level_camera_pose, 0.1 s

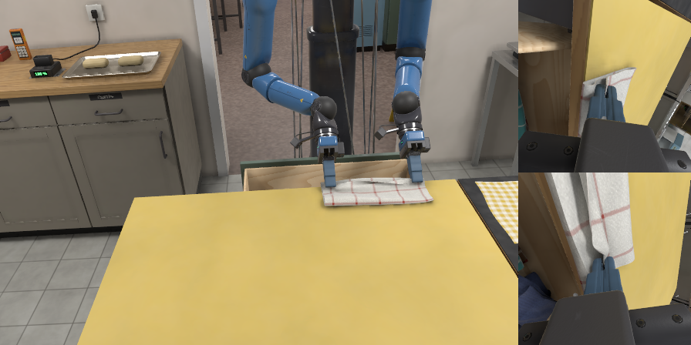R 143 727 1056, -1 64 -77, 0 -77 -64, 3. L 376 728 1055, -1 64 -76, -2 -77 -64, 3. Base. Camera 1547, -4 54 84, 100 7 0
R536682514499564423500423436003 L594682514499564424498423436003 B500500500

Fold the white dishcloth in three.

R535682516499564423500423436002 L594682516499564423499423436002
